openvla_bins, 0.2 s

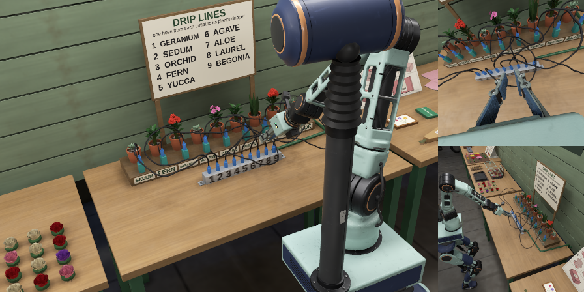R 169 -31 1577, -33 30 89, 86 -29 42, 22. Base. Camera 984, -8 -85 -52

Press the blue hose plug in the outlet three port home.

96 136 120 131 142 135 40 128 128 128
